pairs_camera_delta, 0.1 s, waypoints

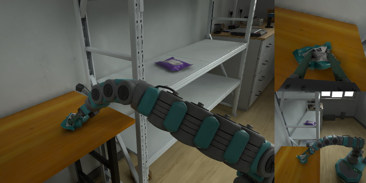R -264 115 887, -64 46 62, 48 -40 78, 56. Camera 1244, -5 -90 -42

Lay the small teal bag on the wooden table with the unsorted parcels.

position x=+9 y=-12 z=-11 rotation rx=-0.3 ry=-0.1 rz=+0.0 grip=+1
